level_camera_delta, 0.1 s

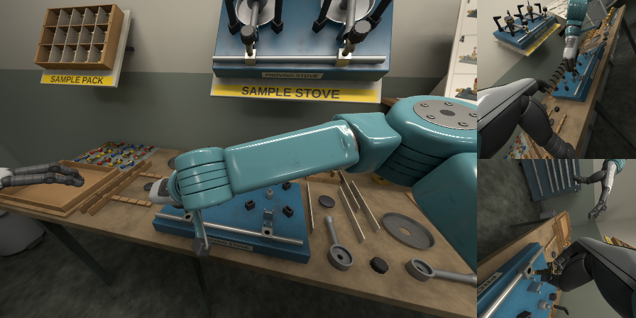R -136 298 274, 6 82 56, -99 -4 16, 5, tips 14 36 124, 20 58 126, 5 53 125. L -384 250 197, 19 96 18, -72 26 -65, 96, tips 16 36 106, 21 -130 107, 4 -130 108. Base. Head 0 33. Camera 435, 0 54 84, 100 0 0

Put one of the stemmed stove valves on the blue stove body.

R501504501499492505495t504518493i500482493m500498499 L500500500t499500501i500500500m500500500 E499500
